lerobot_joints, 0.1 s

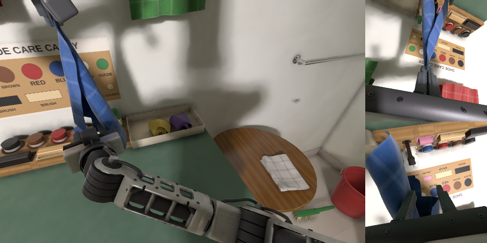R joints 38 -7 -62 91 -27 -58 54, 519 167 960, 90 39 -19, -40 92 0, 44. L joints 126 30 -88 100 73 -101 -97, 507 143 1227, 72 25 -64, -33 94 0, 2. Torso joints 377. Base. Head -10 37. Camera 126 -15 1265, 79 -14 -60, -17 -99 0
{"right_j1.pos": 37.6, "right_j2.pos": -6.8, "right_j3.pos": -62.4, "right_j4.pos": 91.5, "right_j5.pos": -27.1, "right_j6.pos": -58.1, "right_j7.pos": 54.5, "right_grip.pos": 40, "left_j1.pos": 125.5, "left_j2.pos": 30.3, "left_j3.pos": -88.3, "left_j4.pos": 100.5, "left_j5.pos": 73.3, "left_j6.pos": -101.2, "left_j7.pos": -97.3, "left_grip.pos": 2, "t1.pos": 377.5, "forward.pos": 0.0, "left.pos": 0.0, "turn_left.pos": 0.0, "pan.pos": -9.9, "tilt.pos": 37.0}

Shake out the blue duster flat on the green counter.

{"right_j1.pos": 37.6, "right_j2.pos": -6.7, "right_j3.pos": -62.4, "right_j4.pos": 91.5, "right_j5.pos": -27.1, "right_j6.pos": -58.1, "right_j7.pos": 54.5, "right_grip.pos": 40, "left_j1.pos": 125.5, "left_j2.pos": 30.2, "left_j3.pos": -88.3, "left_j4.pos": 100.5, "left_j5.pos": 73.3, "left_j6.pos": -101.2, "left_j7.pos": -97.4, "left_grip.pos": 3, "t1.pos": 377.5, "forward.pos": 0.0, "left.pos": 0.1, "turn_left.pos": 0.0, "pan.pos": -9.9, "tilt.pos": 36.9}
